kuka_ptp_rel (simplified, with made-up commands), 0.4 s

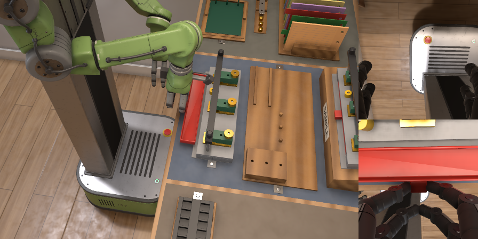R joints -22 -52 46 100 141 120 -109, 242 -128 853, -6 0 -100, 0 -100 0, 18, tips 18 -16 146, 18 18 147, -18 6 144, -18 -5 144. L joints -22 -32 -9 93 163 62 -85, 126 179 638, 0 0 -100, 0 -100 0, 126, tips 18 74 147, 18 -74 147, -18 -74 147, -18 74 147. Torso joints 810. Base. Camera 357 -750 1692, -10 55 -83, 99 17 -1

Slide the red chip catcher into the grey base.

R: PTP_REL {A1 -0.24, A2 0.71, A3 -1.07, A4 -0.67, A5 0.89, A6 -1.58, A7 1.10}
R: GRIP(3.3)
L: PTP_REL {A1 -0.20, A2 -0.03, A3 0.00, A4 0.02, A5 0.00, A6 -0.04, A7 0.22}
